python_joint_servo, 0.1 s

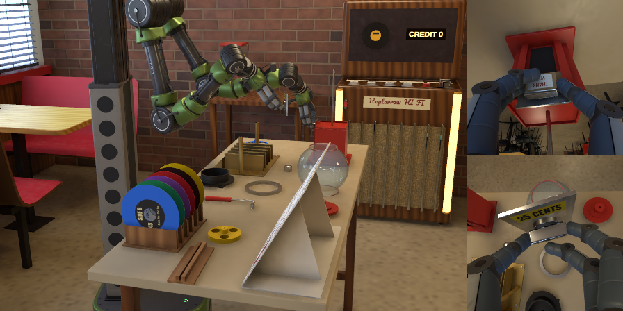R joints 28 4 132 60 -105 89, 521 -301 313, 63 3 -78, -10 -99 -12, 27, tips 0 -25 145, 12 33 146, -12 6 140. L joints -20 25 81 -42 -83 -95, 683 87 156, 31 -8 -95, 46 89 7, 28, tips 0 22 144, 12 -14 144, -12 -32 148. Torso joints 688. Base. Camera 419 -2177 690, -3 96 -28, 100 2 -2
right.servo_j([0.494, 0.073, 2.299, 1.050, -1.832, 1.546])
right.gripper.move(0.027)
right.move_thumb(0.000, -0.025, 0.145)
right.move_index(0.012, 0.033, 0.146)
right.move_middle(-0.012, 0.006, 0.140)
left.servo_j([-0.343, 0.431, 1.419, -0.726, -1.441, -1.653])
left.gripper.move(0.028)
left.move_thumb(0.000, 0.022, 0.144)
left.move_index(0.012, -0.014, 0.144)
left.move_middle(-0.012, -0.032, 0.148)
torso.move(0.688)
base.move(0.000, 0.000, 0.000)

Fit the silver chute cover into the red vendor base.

right.servo_j([0.492, 0.076, 2.295, 1.048, -1.830, 1.546])
right.gripper.move(0.012)
right.move_thumb(0.000, -0.003, 0.137)
right.move_index(0.012, 0.001, 0.135)
left.servo_j([-0.345, 0.430, 1.384, -0.732, -1.415, -1.641])
left.gripper.move(0.013)
left.move_thumb(0.000, 0.011, 0.141)
left.move_middle(-0.012, -0.015, 0.144)
